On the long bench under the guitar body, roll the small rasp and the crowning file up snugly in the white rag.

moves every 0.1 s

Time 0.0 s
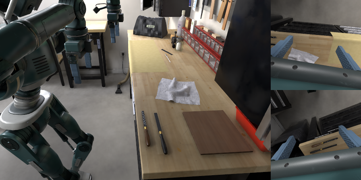C533 R457578392500600500509500600110e434535322 L477574485499600500507500600110e426520540

hold
B503502502
B512509508
B523517515
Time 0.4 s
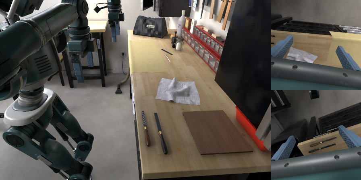C533 R461577395500600501507499600110e437535324 L479574488500600501506499600110e427520542

B532524521
B539529525
B541531527
B540531527
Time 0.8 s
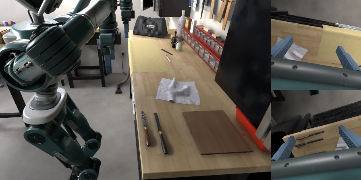C533 R482578413500600500499500600110e461535340 L492574508499600500498500600110e436520556

B535527524
B527521518
B517513511
hold
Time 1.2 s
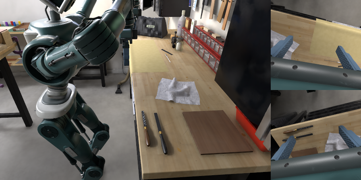C533 R494578426500600500494500600110e480535354 L500574521499600500493500600110e442521568

hold
R499500499500501500460 L499499498500500500460 B500500500
R504500502500506500460 L500500500500500500460
R510500507500512501460 L502501502500500500460
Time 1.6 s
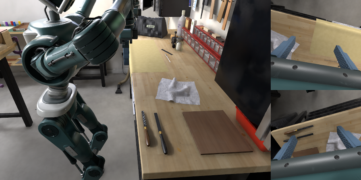C533 R495578427500600500501500600097e480535354 L500574521499600500493500600094e442521569

R513499509500519501460 L500500501500500500460
R515499510500525501460 L499499499500500500460
R518499511501527502460 L500500500500500500460
R519499512501527502460e504493512 L501501501500500500460
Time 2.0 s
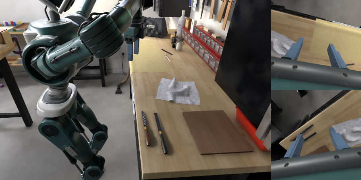C533 R502577431497600502537500593061e483533359 L500574521499600500493500600058e442521569

R518500511501527501463e503492512 L500500500500500500465
R518499512501527501500e503493512
R518499511501527501500
R518499512501528501500
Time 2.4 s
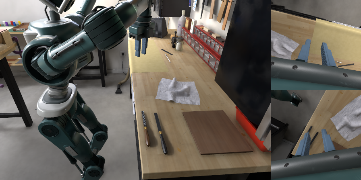C533 R510577436496600504572500569029e485530365 L500574521499600500493500600028e442521569

R518499512502527501500
R518499512502527500500
R518500511501527500500
R518499511501528501500
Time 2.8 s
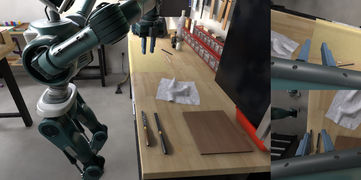C533 R518577441497600507594500534029e486529371 L500574521499600500493500600028e442520569

R518499512502527500500e501494512
R518499512502527500500e501493513
R518499511502527500500e501495513
R518500511502526499500
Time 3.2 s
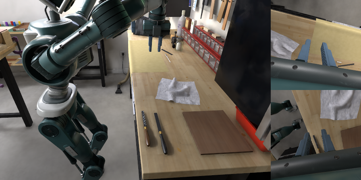C533 R526576446501599511600500493029e487527376 L500574521499600500493500600028e442521569

R514500509502521499500
R510499506501516500500
R505499503500508500500
hold
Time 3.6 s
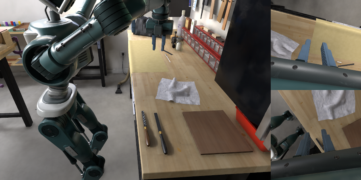C533 R530576448503599511596500473029e488526380 L500574521499600500493500600028e442521569

R500500501
hold
R500500500
L501500501
L502500502499500498500
L505499505499500496500
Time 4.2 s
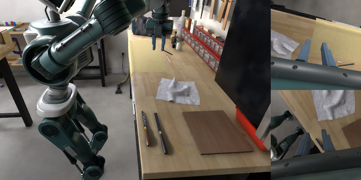C533 R530576448503599512597500474029e488526380 L500574521500600500493500600028e441521569

L507498508499501494500e492500504
L510498510498501492500e489500505
L512497513498501490500e487503507
L514496516498501488500e485506509
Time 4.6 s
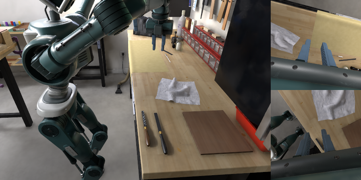C533 R530576448503599512597500474029e488526380 L504573526512599497495503600028e437522572

L517494518498502486500e483508510
L518492521498503485500e481509511
L519491523498503483500e480512512
L520490524498504481500e479515513
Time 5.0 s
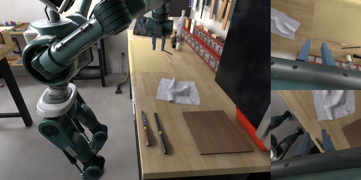C533 R530576448503599512597500474029e488526380 L512570535534594493500508600028e429526577

L520489525499505479500e479519514
L521487525501506478500e479521514
L521485524502507476500e480523513
L520484523503507475500e482527513
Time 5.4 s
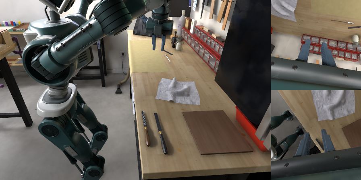C533 R530576448503599512597500474029e488526380 L521564546562577488512505599028e420535583

L519483520504508474500e484531513
L519482514505510473500e489532511
L518480509506510472500e493535510
L516478502508511471500e498538509
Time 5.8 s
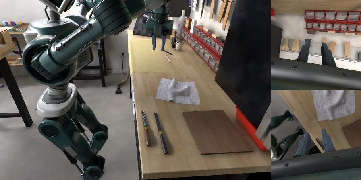C533 R530576448503599512597500474029e488526380 L530556552586547482525491596028e414550588

L515475493510512469500e503540508
L513472484511512467500e510539506
L509469474511512466500e514539503
Re499499500 L504466463512513464500e521536501
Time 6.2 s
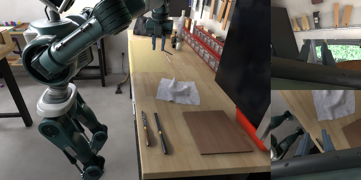C533 R530576448503599512597500474029e488526380 L535544546595505468531461586028e418567590

L497463454513514463500e525531499
L491460449515513460500e533527495
L493467463515506462500e530519495
L500478485515500467500
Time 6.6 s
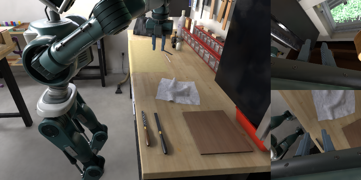C533 R530576448503599512597500474029e488525380 L533528527578463450511429570028e431579589

L504490496516497472500
L506499497518496476500e515505496
L506506491520497478500
L505512485522499480500
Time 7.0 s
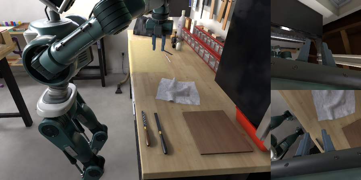C533 R530576448503599511597500474029e488526380 L536527524563451440478415547028e438581587

L504519482524501481500e514500496
L504527479525502482500e515502495
L504531472527504481500e519503493
L501528462530508476500e530500488
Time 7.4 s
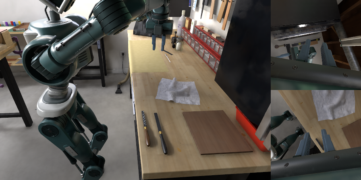C533 R530576448503599511597500474029e488525380 L537537514547461421453413515028e445581584

L498527451532512471500e539495483
L496530447534515469500e541490480
L495535451534517470500e541486477
R500500500 L496538459534517472500
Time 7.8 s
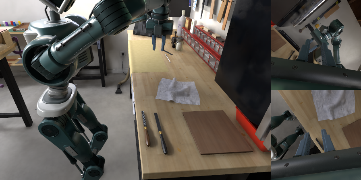C533 R530576448503599511597500474029e488526380 L536551492516493401419441491028e463578576

L498540467535517474500
L501540476534517477500
L503538486534517480500
L504533495533516482500
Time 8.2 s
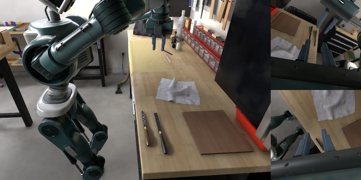C533 R530576448503599511597500474029e488526380 L536568481495542409402479495028e476569565

L506528502532515484500e518470476
L508522509531514487500e516471475
L508515513529512489500
L508509516527510491500
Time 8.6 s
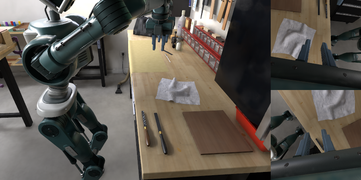C533 R530576448503599512597500474029e488525380 L539578484491580440401498512028e483557554

L508504517525508493500
L507500517522506494500
L505497516519505495500
L504495515516504497500
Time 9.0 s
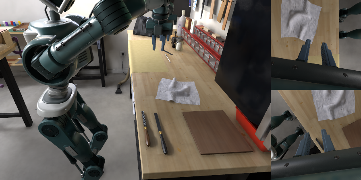C533 R530576448503599512597500474029e488525380 L542579492495596471403501523028e485549547

L504494512513503498500
L503495509510502498500
L502496506507501498500
L501498504504501499500
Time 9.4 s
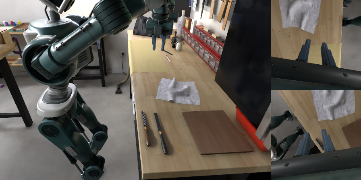C533 R530576448503599512597500474029e488525380 L544576496497599487403500526028e486544543

hold
hold
hold
R500501500 L499501499
R500505500e500506499 L500505500e501507500
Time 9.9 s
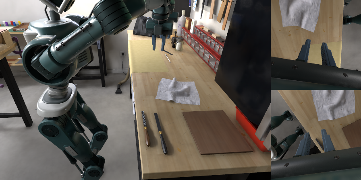C533 R530576448503599512597500474029e488525380 L544576496497599488404500527028e486544542

R500511500e500512499 L500511500e501513499
R500516500e500517499 L500516500e500517499
R500520500e500520499 L500520500e500519500
R500524500e500522499 L500523500e500521501
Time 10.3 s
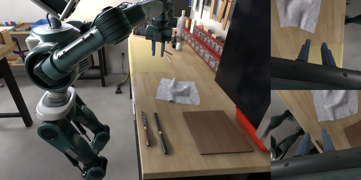C533 R530584448503599512597500474029e488532380 L544584496497599488404500527028e486551543

R500526500e501522499 L500526500e500523501
R500523500e500521499 L500523500e500522501
R500520500e500520499 L500520500e500521500
R500519500e500520499 L500520500e500520499
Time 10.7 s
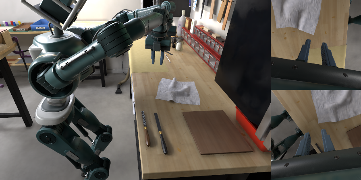C533 R530594448503599512597500474029e488542380 L544595496497599488404500527028e486561543

R500518500e500519500 L500519500e500519499
R500520500e500519500 L500519500e500519499
R500519500e500519500 L500519500e500519499
R500520500e500520499 L500520500e500520500
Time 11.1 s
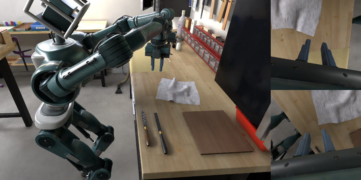C533 R530603448503599512597500474029e488551380 L544603496497599488404500527028e486570543

R500519500e500520500 L500519500e500520499
R500520500e500520500 L500520500e500520499
R500520500e500520500 L500520500e500520499
R500521500e500520500 L500520500e500520500
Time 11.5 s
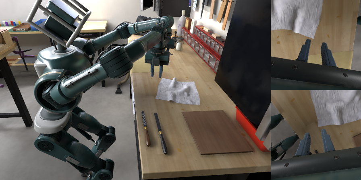C533 R530612448503599512597500474029e488560380 L544612496497599488404500527028e486579543

R500520500e500520500 L500520500e500520500
R500519500e500520500 L500519500e500520499
R500520500e500521500 L500521500e500521500
R500521500e500521499 L500521500e500521500
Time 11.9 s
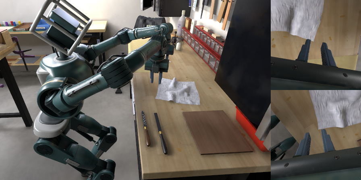C533 R530621448503599512597500474029e488569380 L544621496497599488404500527028e486588543

R500520500e500520499 L500520500e500520500
R500519500e500519500 L500519500e500519499
R500516500e499518500 L500516500e500518498
R500511500e498516501 L500512500e500515497
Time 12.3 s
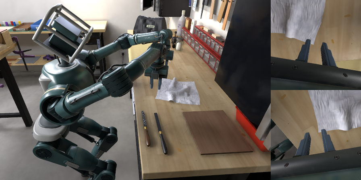C533 R530629448503599512597500474029e488577380 L544629496497599488404500527028e486596543

R500505500 L500506500
hold
hold
hold
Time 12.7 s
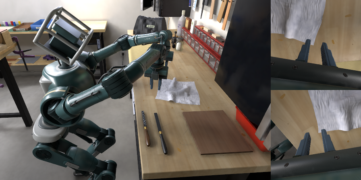C533 R530629448503599512597500474029e488579380 L544630496497599488404500527028e486598542

hold
R500501500
R502505500 L501504500500499500500
R506512501 L503511501500498500500
R509519501501499500500 L505519502500498500500
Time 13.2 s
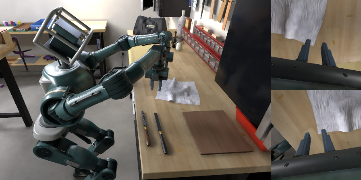C533 R531632449503599512597500474029e489581381 L544632496497599488403500525028e486599543

R510524500501498500500 L506525502500498500500
R508523500 L505523501
R504515500 L503517500500499500500
R501507500 L500510500
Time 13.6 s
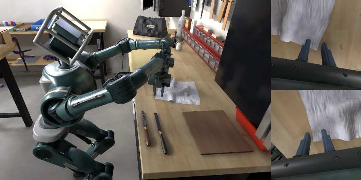C533 R535641449503599512597500476029e491585380 L546641497497599488403500523028e487604544

R500503500 L499505500
L500503500
R500502500
hold
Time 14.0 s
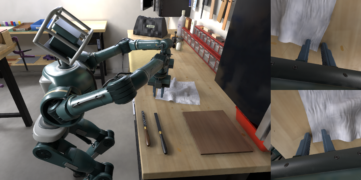C533 R535642449503599512597500476029e492585380 L546642497498599488403501523028e487604544

hold
hold
hold
R500501501
R500502501
hold
R501503500
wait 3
R500503500500500500472 L500503500500500501472
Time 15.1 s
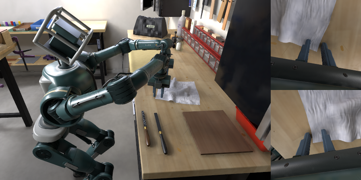C533 R535642449503599512597500476028e492585380 L546642497498599488403501523028e487604545

hold
hold
hold
hold
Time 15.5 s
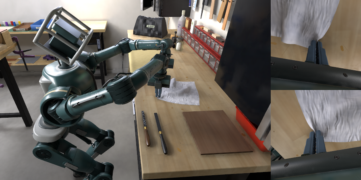C533 R535642449504599513597499476003e492585380 L546642497498599488403501523002e487604544

hold
R500500500499499501500 L499500500
R498495499 L496496499500499501500
R496489497500498500500 L493489497500498500500
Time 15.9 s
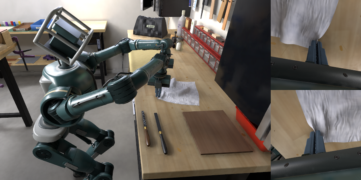C533 R534641449503599512597500476002e491585381 L545642497497599488403500522002e487604545

R494482495500497500500 L488481496500497500500
R491483492500495500500 L482482494500496500500
R487489489500493501500 L476488492500494500500
R485494488500492501500 L472494491500492501500
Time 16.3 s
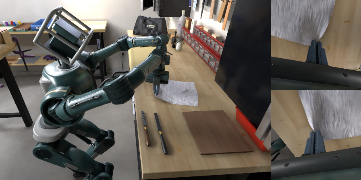C533 R530635445502599512599500484002e489583376 L538635494498599488401500516002e484600548

R484498488500491500500 L470498491500492501500
R484503488500491500500 L470504491500492501500
R485508489500492500500 L472508491500493501500
R486512489499493501500 L474511491500493500500
